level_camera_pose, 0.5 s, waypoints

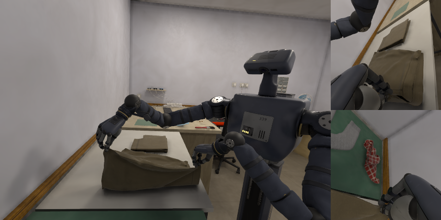R -228 296 600, -31 95 5, -35 -7 -93, 0, tips 13 44 124, 22 53 126, 1 51 127, -13 47 122, -28 49 109. L 188 387 662, -18 98 12, 61 21 -76, 0, tips 10 -51 120, 21 -56 126, 4 -59 128, -13 -47 122, -28 -49 109. Base. Camera 532, 1 20 98, 100 -6 0
R443574400469595505465493407000t500500500i500500500m500500500r500500500l500500500 L547597416482598512561521424000t500500500i500500500m500500500r500500500l500500500 B500500500

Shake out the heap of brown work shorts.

R442569417469595506460492409000t507535480i496475488m504487493 L546594426482598506554515417000t510478488i499523490m501516492
